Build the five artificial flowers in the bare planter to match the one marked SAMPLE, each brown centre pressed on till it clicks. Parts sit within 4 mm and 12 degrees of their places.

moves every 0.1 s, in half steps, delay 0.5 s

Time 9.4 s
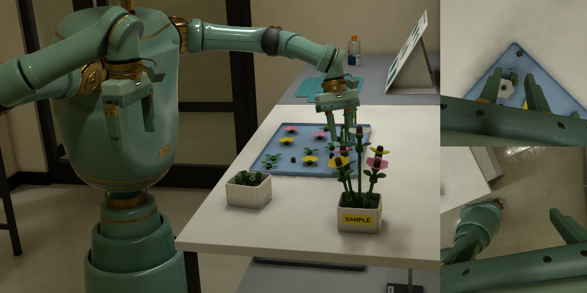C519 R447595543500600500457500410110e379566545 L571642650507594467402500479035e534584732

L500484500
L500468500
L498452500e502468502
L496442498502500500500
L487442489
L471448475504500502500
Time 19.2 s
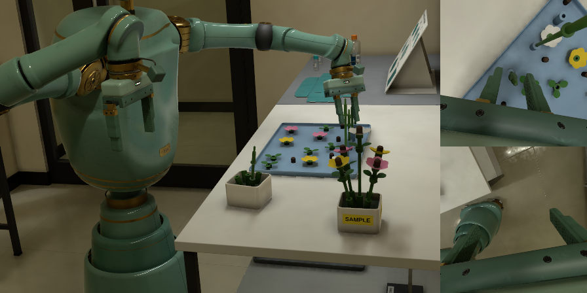C519 R447595543500600500457500410110e379566545 L583642688507594467402500479036e528584757

L498484500
L498468500
L498452502e502474504
L498442500e502470502
L493438495500500502500e504472498
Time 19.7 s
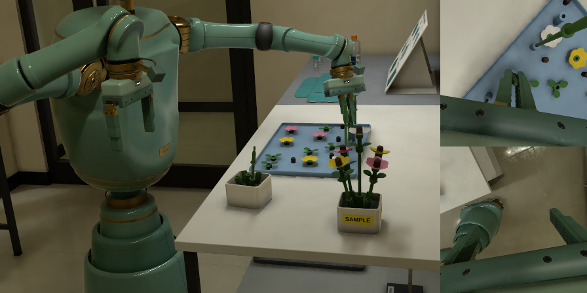C519 R447595543500600500457500410110e379566545 L583642688507594467402500479008e529584757

L485440485498500504500e504474496
L471442467498500504500
L455442448499500506500
L441452433499502506500
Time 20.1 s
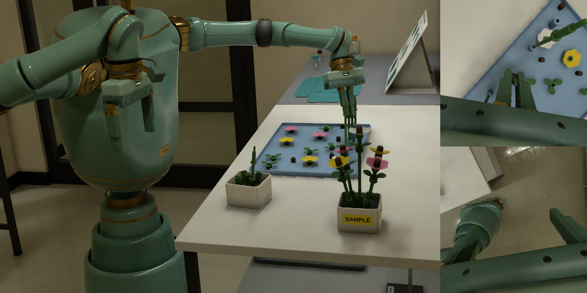C519 R447595543500600500457500410110e379566545 L583633688507594467402500479008e529580758

L437464426497502508500
L432472422497502508500
L432478422497500508500
L430484422495500509500
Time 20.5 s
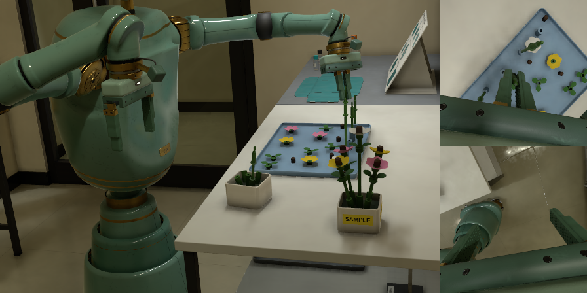C519 R447595544500600500457500410110e379566545 L579622683505594466402498478008e529575757

L430488420495502509500
L430490420497502510500
L428494420497502510500e509488445
L428498420495500509500
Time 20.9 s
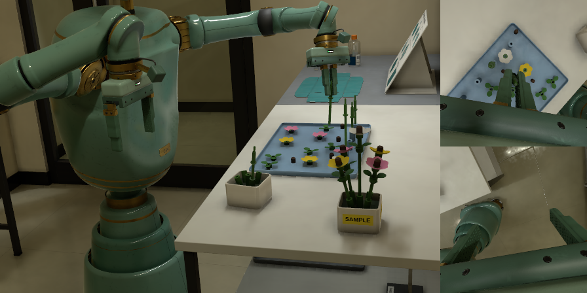C519 R447595543500600500457500410110e379566545 L565614667500594465402492479008e532571751

L428502420495500509500
L428504420497502508500
L430508420497502508500
L433514424497500506500
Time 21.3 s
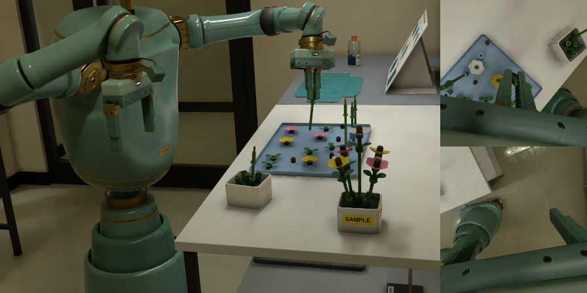C519 R447595543500600500457500410110e379566545 L551612650494592463403485480008e534570741

L435518430495500507500
L442522439497500506500
L451526450496500504500
L467526467498500502500
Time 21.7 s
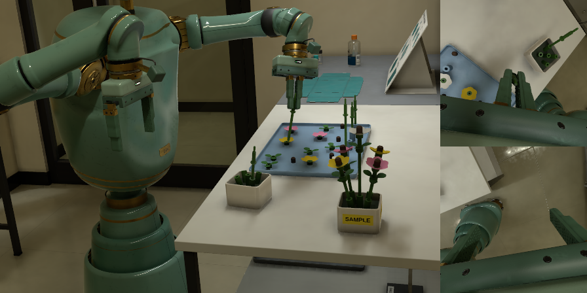C519 R447595543500600500457500410110e379566545 L536613633488591460404479481008e535569728

L478524482
L489516493
hold
hold
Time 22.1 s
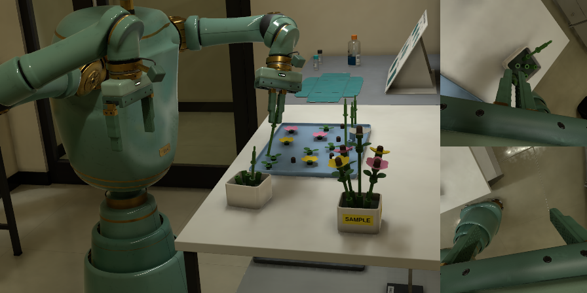C519 R447595543500600500457500410110e379566545 L523617618483590459405474481008e534571714

hold
hold
hold
L500500502
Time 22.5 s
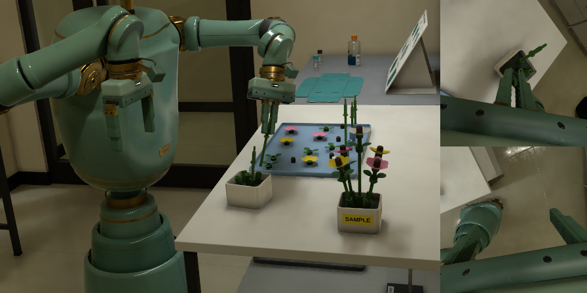C519 R447595543500600500457500410110e379566545 L519622615483589458405473482008e533574710

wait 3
L496508498
L494518497
L494518499
L496512500
L496508500
L496506500
L498504500
